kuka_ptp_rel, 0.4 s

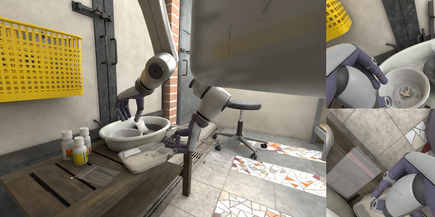R joints -21 100 60 55 9 86, 521 181 491, 42 84 -33, -25 -25 -94, 0, tips 17 40 137, 23 57 138, 5 33 81, -11 28 71. L joints 6 71 96 51 -57 -8, 568 317 592, 31 3 -95, -52 -83 -20, 22, tips 16 -32 137, 24 -70 138, 6 -70 137, -14 -71 134. Camera -32 275 739, 97 -13 -19, -13 -99 1

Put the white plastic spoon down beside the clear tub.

R: PTP_REL {A1 0.68, A2 -0.66, A3 1.15, A4 2.75, A5 -0.09, A6 -3.43}
R: GRIP(2.4)
R: SET_thumb({thumb_x 0.0, thumb_y -4.0, thumb_z 0.0})
R: SET_index({index_x 0.6, index_y 7.1, index_z 0.5})
R: SET_middle({middle_x 0.0, middle_y 3.3, middle_z 12.0})
R: SET_ring({ring_x 0.1, ring_y 2.3, ring_z 13.0})
L: PTP_REL {A1 1.42, A2 -4.91, A3 17.42, A4 -11.64, A5 -9.39, A6 8.86}
